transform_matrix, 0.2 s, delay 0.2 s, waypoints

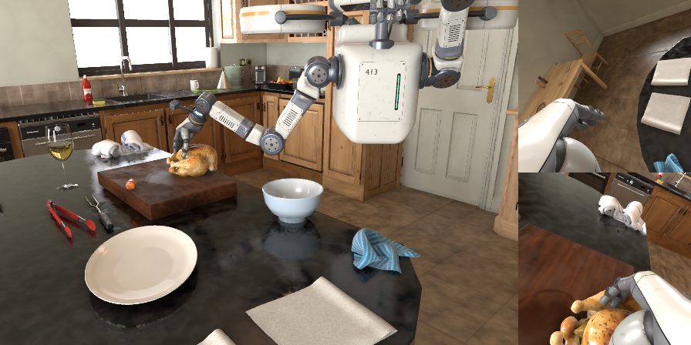R -42 -665 124, 15 -19 -97, -80 -60 -1, 63, tips 19 7 124, 21 83 125, 4 89 125, -16 133 108, -37 121 89. L 433 -80 547, 0 0 -100, -100 0 0, 96, tips 15 12 123, 21 -106 124, 4 -106 125, -13 -107 122, -28 -104 102. Camera 1382 -249 511, -95 -9 -31, -9 100 -2
right matrix: 0.580 -0.800 0.153 -0.042 -0.776 -0.599 -0.195 -0.665 0.247 -0.006 -0.969 0.124; gripper: 0.063; thumb: 0.019 0.007 0.124; index: 0.021 0.083 0.125; middle: 0.004 0.089 0.125; ring: -0.016 0.133 0.108; little: -0.037 0.121 0.089
left matrix: 0.001 -1.000 0.000 0.433 -1.000 -0.001 -0.002 -0.080 0.002 0.000 -1.000 0.547; gripper: 0.096; thumb: 0.015 0.012 0.123; index: 0.021 -0.106 0.124; middle: 0.004 -0.106 0.125; ring: -0.013 -0.107 0.122; little: -0.028 -0.104 0.102

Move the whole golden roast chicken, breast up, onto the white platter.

right matrix: 0.575 -0.803 0.157 -0.051 -0.780 -0.596 -0.191 -0.650 0.247 -0.013 -0.969 0.122; gripper: 0.068; thumb: 0.020 0.007 0.124; middle: 0.005 0.096 0.126; ring: -0.016 0.134 0.108; little: -0.038 0.123 0.085
left matrix: 0.001 -1.000 0.000 0.432 -1.000 -0.001 -0.001 -0.081 0.001 0.000 -1.000 0.547
